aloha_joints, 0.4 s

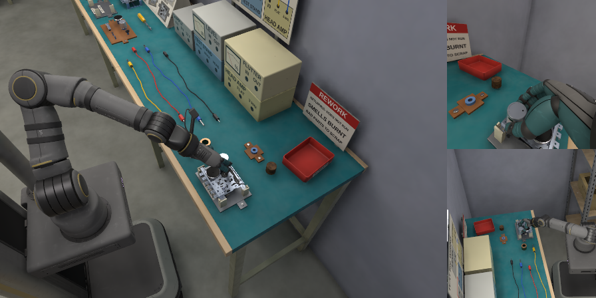R joints 89 -46 75 130 59 25 34, 489 -40 64, 52 21 -83, 36 -93 -1, 29, tips 13 16 105, 18 58 106, 3 58 105. Torso joints 355. Base. Camera 312 -489 757, 22 56 -80, 93 -37 0
[1.550, -0.810, 1.301, 2.272, 1.026, 0.438, 0.590, 0.36, 0.013, 0.016, 0.105, 0.018, 0.058, 0.106, 0.003, 0.058, 0.105, 0.355, 0.000, 0.000, 0.000]

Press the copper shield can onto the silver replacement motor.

[1.522, -0.850, 1.213, 2.235, 0.978, 0.528, 0.626, 0.74, 0.013, 0.002, 0.105, 0.018, 0.075, 0.106, 0.003, 0.075, 0.105, 0.355, 0.000, 0.000, 0.000]
